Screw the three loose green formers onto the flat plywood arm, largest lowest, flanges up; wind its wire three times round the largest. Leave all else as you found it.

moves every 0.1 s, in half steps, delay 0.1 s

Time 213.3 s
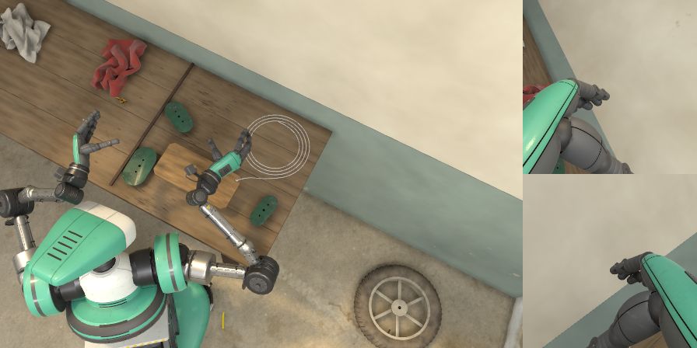C570 R486864415496529596595471513096t515488623i521606624m504606625r487607622l472604602e515902313 L396848414579493560561500420096t515512623i521394624m504394625r487393622l472396602e310908373

hold
R500496497 L500494497
R502486496e504494505 L502486496e517506504
R500474494e508484506 L502474493e530508503
R502464493503500500500e510470505 L502464493503500500500e530498498
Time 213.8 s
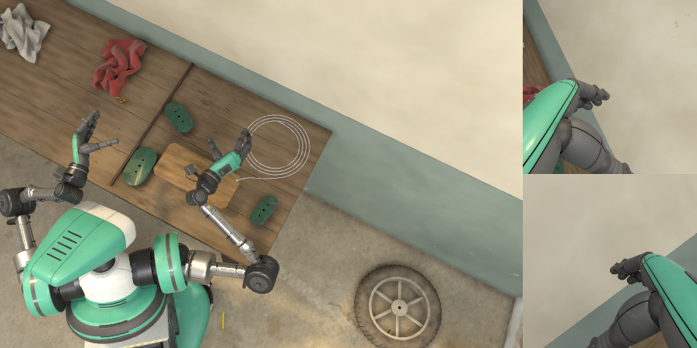C570 R487861414496529596595471512096t515488623i521606624m504606625r487607622l472604602e516900314 L396845413580493560560500420096t515512623i521394624m504394625r487393622l472396602e313908374

R500460494e508460503 L500460494e525490492
R500454497e509456508 L499454496e528482489
R499446498e510456518 L499446498e532476488
R499448498e509456516 L502448499e527472485
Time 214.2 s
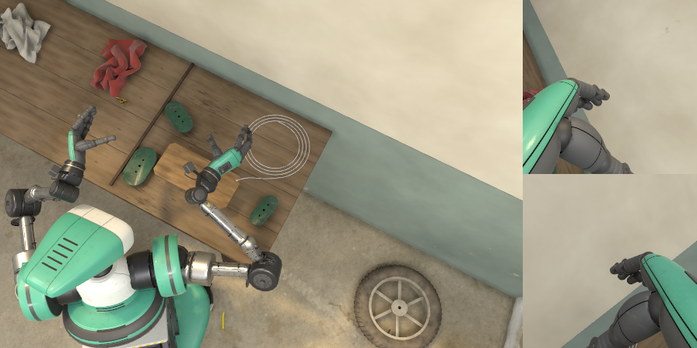C570 R487851413496528596595471512096t515488623i521606624m504606625r487607622l472604602e518891316 L396835412580492560560501420096t515512623i521394624m504394625r487393622l472396602e319904371

R502456499e507454505 L502456499e517472483
R500460500e506454500 L500460500e513474481
R498458501e505454503 L498460501e513472481
R500456500e504456505 L500458500e513470481
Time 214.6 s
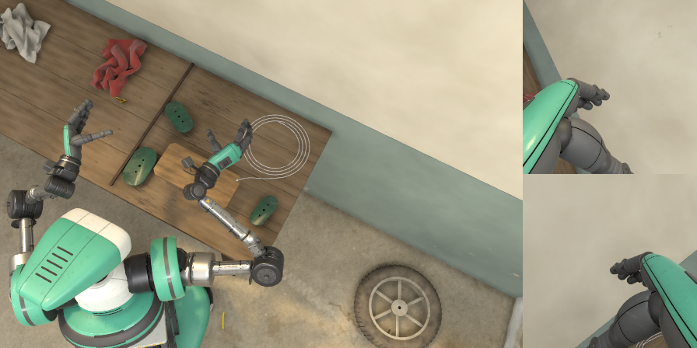C570 R487841413496528596595471512096t515488623i521606624m504606625r487607622l472604602e519882317 L396825412580492560560501420096t515512623i521394624m504394625r487393622l472396602e323898368

R500460500e504458502 L500460500e513472481
R500460500e504458505 L500458500e514470482
R500460500e503458503 L500460500e513470481
R500458500e504458505 L498460501e514470482
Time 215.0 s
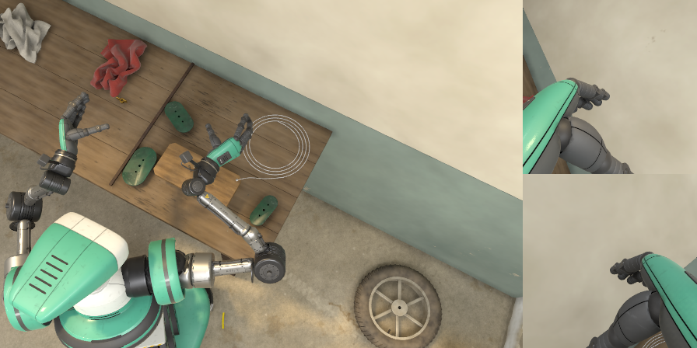C570 R487832413496528596595471512096t515488623i521606624m504606625r487607622l472604602e520873318 L396816412580492560560501420096t515512623i521394624m504394625r487393622l472396602e325891364

R498458501e503458503 L498460501e514470482
R498462501e503460503 L500462500e512470484
R500462500e503464503 L500464500e512470484
R500464500e503464503 L500464500e512472484
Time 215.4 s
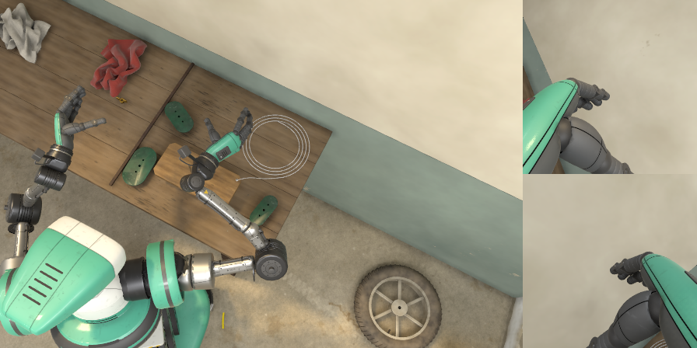C570 R487824413496528596595471512096t515488623i521606624m504606625r487607622l472604602e520864319 L396808412580492560560501420096t515512623i521394624m504394625r487393622l472396602e328885360

R498462501e501464507 L498462501e515470484
R498462501e501462504 L498462501e514470482
R498458501e501460504 L500460503e517468483
R500458500e500458503 L501460502e517466483
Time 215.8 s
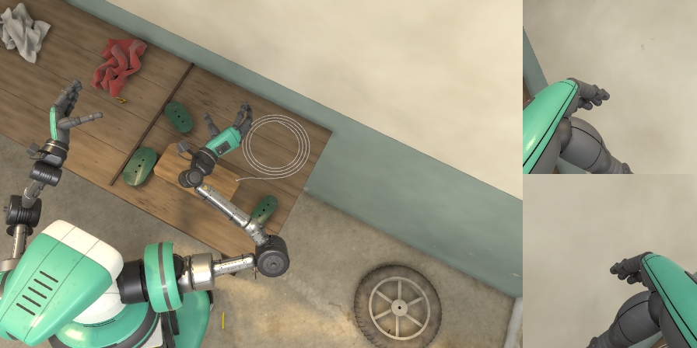C570 R487815414496528596595471512096t515488623i521606624m504606625r487607622l472604602e521856320 L396800413580492560560501420096t515512623i521394624m504394625r487393622l472396602e331878356

R498458501e500462506 L498458501e518466484
R498458501e500462506 L498460501e521468484
R500462503e498462504 L500462503e522468486
R500460503e498464504 L500462503e522470486
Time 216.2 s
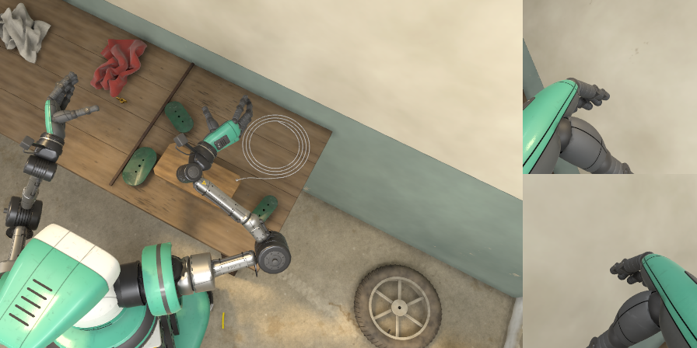C570 R487807414496528596595471512096t515488623i521606624m504606625r487607622l472604602e520848321 L396791413580492560560501420096t515512623i521394624m504394625r487393622l472396602e335872353

R500464503e498464504 L498464501497500500500e527472485
R498468501497500500500e500462500 L500470503e527476485
R498478501e502462493 L500478503e525484483
R498486501e502476493 L498486504e526496488
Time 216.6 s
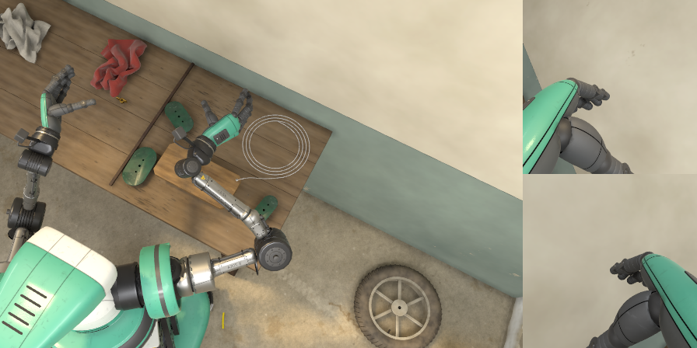C570 R486800414496529596595472513096t515488623i521606624m504606625r487607622l472604602e520840321 L396784414580493560560500420096t515512623i521394624m504394625r487393622l472396602e341866350

R500496503 Le523504493
hold
L500498500
hold
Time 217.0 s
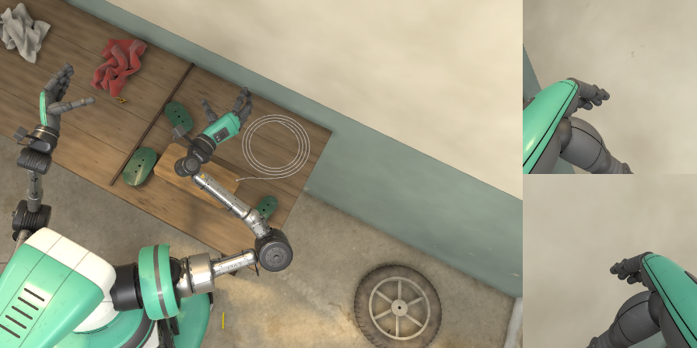C570 R486800415496529596595471513096t515488623i521606624m504606625r487607622l472604602e520839320 L396784414580493560560500420096t515512623i521394624m504394625r487393622l472396602e344867349

hold
B500500499
B501499493
B504498482
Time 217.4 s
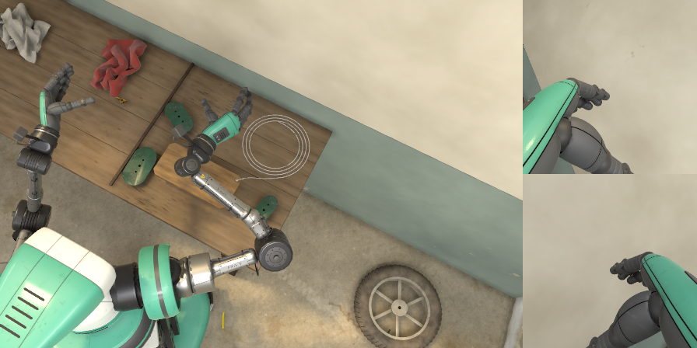C570 R487800414497529596595471512096t515488623i521606624m504606625r487607622l472604602e521839320 L396784414580493560560500420096t515512623i521394624m504394625r487393622l472396602e344867349

B507497469
B510496457
B512494446
B514493437
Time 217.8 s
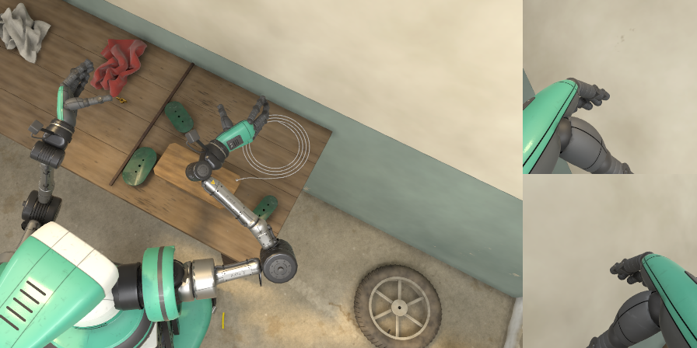C570 R503800407508529595596471500096t515488623i521606624m504606625r487607622l472604602e525839309 L413784417587493550550500413096t515512623i521394624m504394625r487393622l472396602e354867359

B515492431
B516492426
B516491423
B516491421
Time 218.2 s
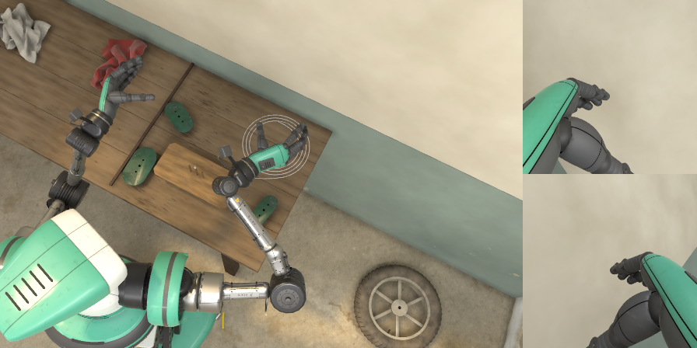C570 R530800388529529591594471480096t515488623i521606624m504606625r487607622l472604602e531839288 L445784418595493530530500405096t515512623i521394624m504394625r487393622l472396602e374867374

B516491423
B516492427
B515493432
B513494439
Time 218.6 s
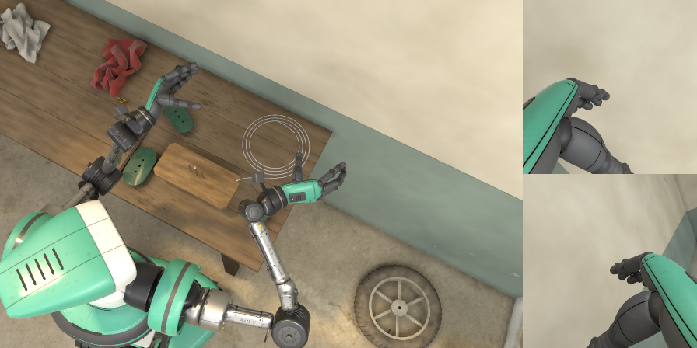C570 R553800364548529583587472460096t515488623i521606624m504606625r487607622l472604602e531839266 L476784411599493508508500400096t515512623i521394624m504394625r487393622l472396602e397867384

B511495449
B509496460
B506497472
B504498484
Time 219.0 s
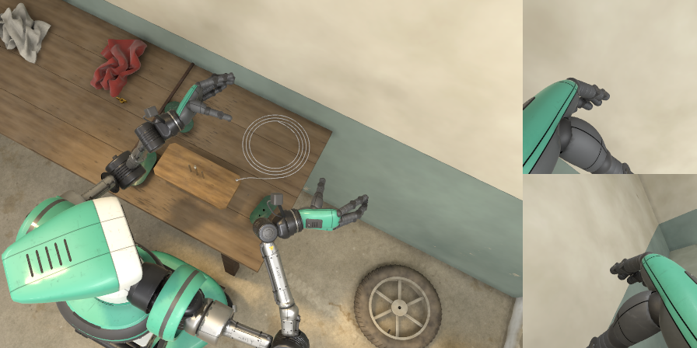C570 R563800348558529576581472449096t515488623i521606624m504606625r487607622l472604602e529839253 L493784405600493496496500400096t515512623i521394624m504394625r487393622l472396602e411867388

hold
hold
hold
hold
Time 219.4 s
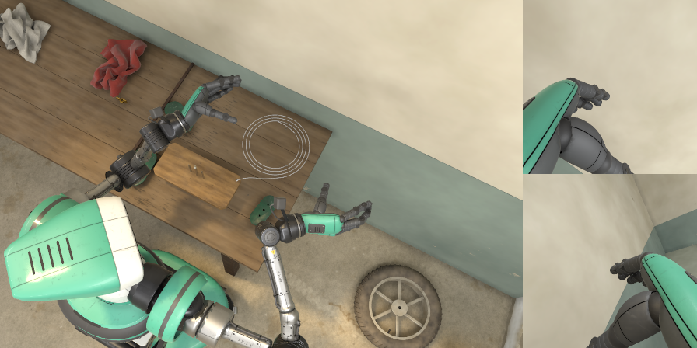C570 R564800347558529576581471449096t515488623i521606624m504606625r487607622l472604602e529839252 L493784404600493495495500400096t515512623i521394624m504394625r487393622l472396602e412867388

hold
hold
R486504518497494497500 L487514509504500505500e475506520
R469508538493486492500 L470532521508498509500e444510539
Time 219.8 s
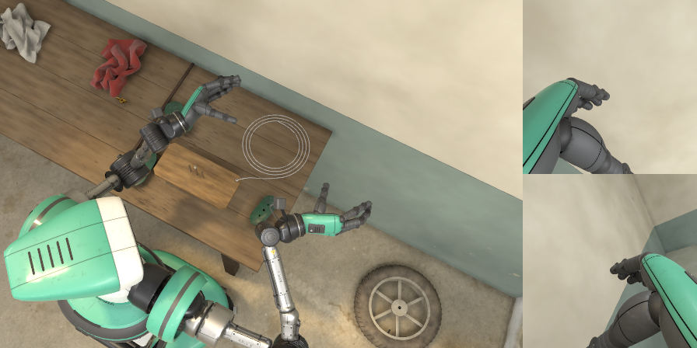C570 R563800348558529576581471450096t515488623i521606624m504606625r487607622l472604602e529839253 L493785404600494495495501400096t515512623i521394624m504394625r487393622l472396602e410867389

R454512559491480489500 L455548537515496514500e408512556
R444516573488474486500 L443558544519496518500e384510562
R437520579487472485500 L437568550518496521500e388522542
R434522579487470485500 L437570550518498521500e407540515
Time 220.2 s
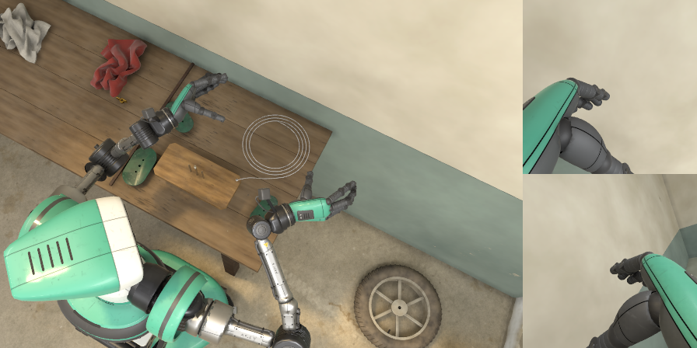C570 R551804362546531583585459468096t515488623i521606624m504606625r487607622l472604602e533843261 L482798414600507498498513401096t515512623i521394624m504394625r487393622l472396602e389871400

R432522578487470485500 L437568547521498521500
R431526576487470485500 L437570547521496521500
R427526575487470485500 L436566548518496521500
R424528572487472485500 L436566551518496521500
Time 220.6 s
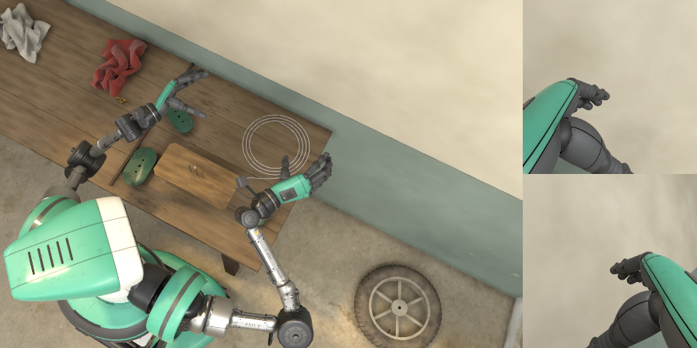C570 R536809379531535588585448491096t515488623i521606624m504606625r487607622l472604602e535849273 L468813424598522503497527404096t515512623i521394624m504394625r487393622l472396602e369879400

R423532567487472485500e502516548 L436566551518496521500
R423534564487470485500 L434566550520496520500
R422534560487470485500 L434566550520496520500e397504476
R421538559488472486500 L434566550518496521500
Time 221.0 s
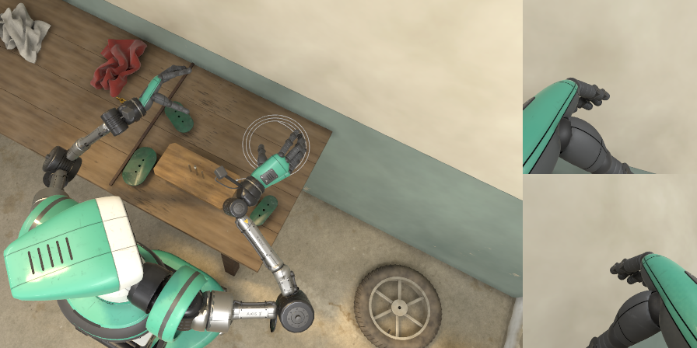C570 R519817393516542589578439514096t515488623i521606624m504606625r487607622l472604602e535853284 L454828436593535510495540409096t515512623i521394624m504394625r487393622l472396602e348882396

R420540557488472486500 L434564552518496521500
R417542554487470485500e493512543 L433562554520496520500
R416542550487470485500e492510542 L433562554520496520500
R416544547487470485500e490512543 L433562551518496521500
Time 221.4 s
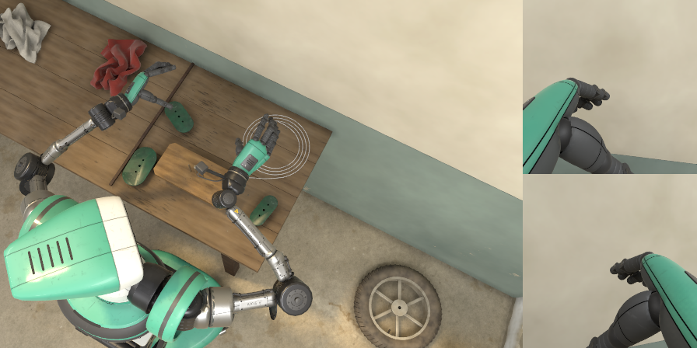C570 R501826405503549587565433535096t515488623i521606624m504606625r487607622l472604602e533856295 L440843447587546519491552415096t515512623i521394624m504394625r487393622l472396602e329879389

R418546546487470485500e489512542 L433562551518496521500
R416548544487470485500e486512544 L433562554520496520500
R416548541487470485500e486510542 L431558555520496520500
R417554538485470486500e484510543 L431560555518494521500
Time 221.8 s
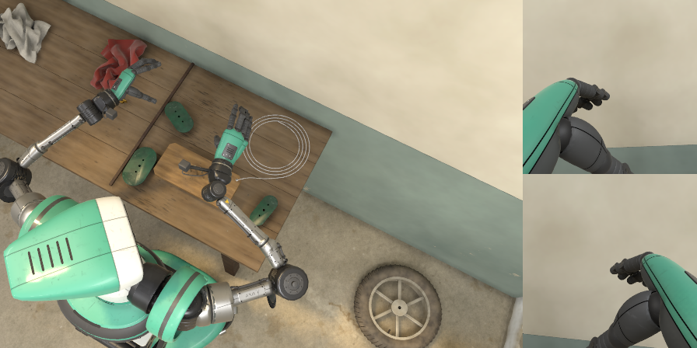C570 R482837414490558581548431555096t515488623i521606624m504606625r487607622l472604602e531859304 L425856459578555528484562423096t515512623i521394624m504394625r487393622l472396602e316872382

R416554534485470486500e482508543 L433558554518494521500
R414556533487470485500e482506543 L433558554520496520500
R416556528487470485500 L430556553520496520500
R416560526486468483500 L428560555518496521500
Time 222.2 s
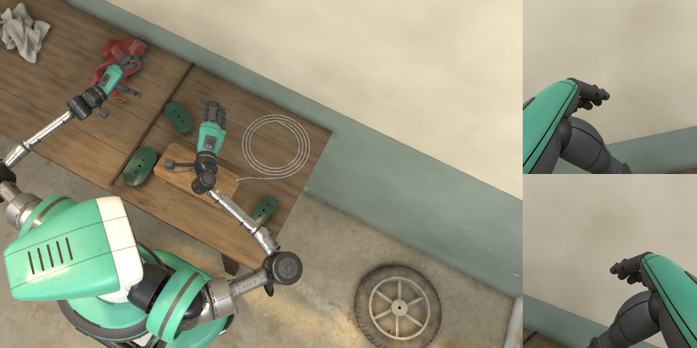C570 R463849421480568571526434570096t515488623i521606624m504606625r487607622l472604602e527860314 L410869471568561539477569432096t515512623i521394624m504394625r487393622l472396602e310864379

R418558521486468483500 L428556555518496521500
R421560519486468483500 L428556555520496520500
R422562515487470485500e478492538 L430554553520494520500
R424562513487470485500 L433552554517494520500
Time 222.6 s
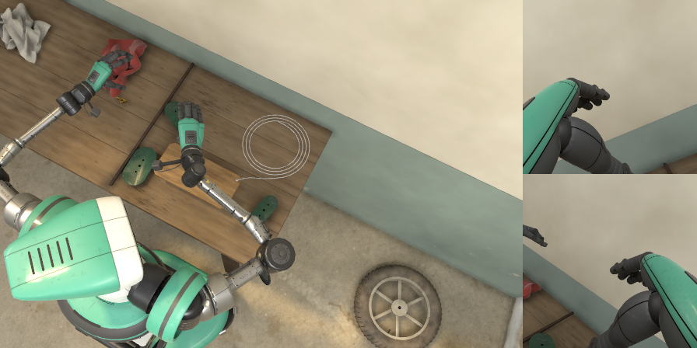C570 R446863424474577558501440580096t515488623i521606624m504606625r487607622l472604602e522860322 L394881484558564551468575442096t515512623i521394624m504394625r487393622l472396602e309861379

R427562511484468485500 L440546547516496518500
R430562508484468485500 L448538540513496515500
R433562503486470483500 L460528530511498512500
R436562500487470485500 L473520521508498509500
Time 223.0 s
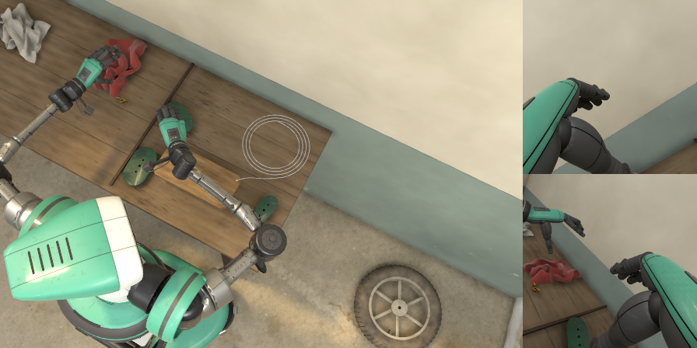C570 R430877426472586542475451583096t515488623i521606624m504606625r487607622l472604602e516857331 L383890493549565558461576448096t515512623i521394624m504394625r487393622l472396602e310862380

R439562497487468485500e469476538 L485510510
R442562498486468483500
R446560496486470483500
R449560494485470486500
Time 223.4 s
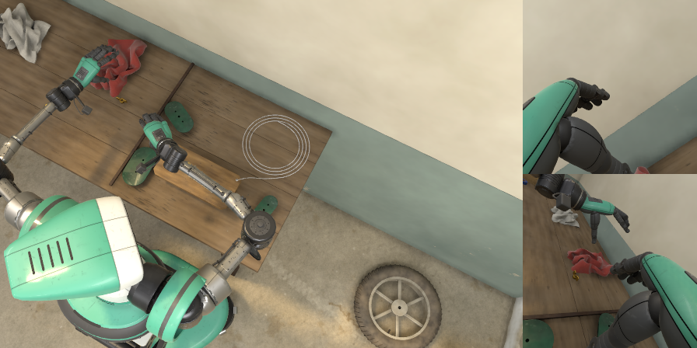C570 R418891425475593527451464579096t515488623i521606624m504606625r487607622l472604602e508852339 L381891494548565560460576450096t515512623i521394624m504394625r487393622l472396602e311863381

R452560491485470486500
R455558489486468483500
R458556489486468483500
R462556490486470483500
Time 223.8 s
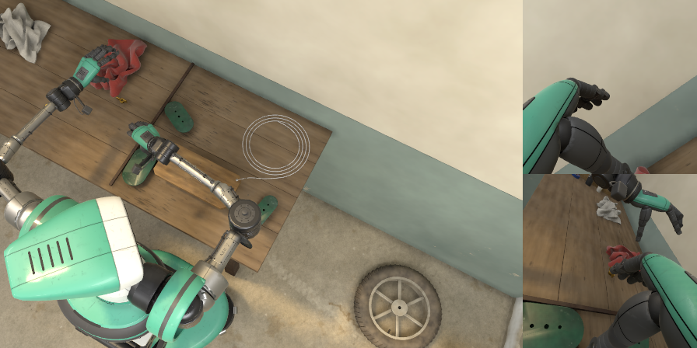C570 R408904422482598511430479569096t515488623i521606624m504606625r487607622l472604602e498852346 L381891494548565560460576449096t515512623i521394624m504394625r487393622l472396602e311863381

R467556489487470485500
R471552488487470485500
R477544489488474486500e450536512
R482536489489478488500
